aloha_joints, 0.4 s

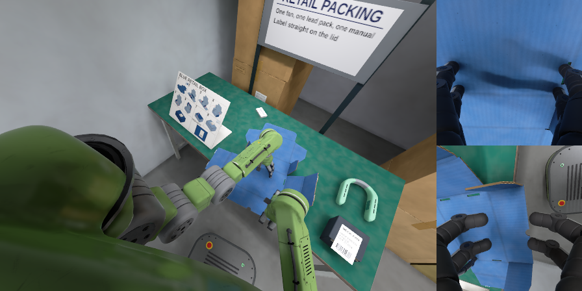R joints -28 -48 56 104 36 -124 -99, 343 -91 103, 24 -1 -97, -95 19 -24, 47, tips 19 -32 131, 18 31 131, -18 31 130, -18 -32 130. L joints -21 19 30 42 35 -110 -35, 557 18 15, 1 0 -100, 2 100 0, 126, tips 18 73 147, 18 -74 147, -18 -74 147, -18 73 147. Torso joints 754. Base. Camera 93 32 791, 52 26 -81, 44 -90 0
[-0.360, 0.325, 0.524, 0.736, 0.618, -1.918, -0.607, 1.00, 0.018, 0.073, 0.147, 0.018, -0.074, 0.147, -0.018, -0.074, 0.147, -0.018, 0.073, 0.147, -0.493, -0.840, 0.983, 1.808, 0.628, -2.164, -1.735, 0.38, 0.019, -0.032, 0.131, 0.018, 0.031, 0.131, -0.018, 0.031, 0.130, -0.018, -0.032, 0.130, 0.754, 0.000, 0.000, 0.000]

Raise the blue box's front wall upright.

[-0.360, 0.333, 0.496, 0.722, 0.605, -1.886, -0.613, 0.92, 0.018, 0.069, 0.149, 0.018, -0.069, 0.148, -0.018, -0.070, 0.149, -0.018, 0.064, 0.150, -0.531, -0.760, 0.765, 1.795, 0.434, -1.863, -2.016, 0.38, 0.019, -0.032, 0.131, 0.018, 0.032, 0.131, -0.018, 0.032, 0.130, -0.018, -0.032, 0.130, 0.754, 0.000, 0.000, 0.000]
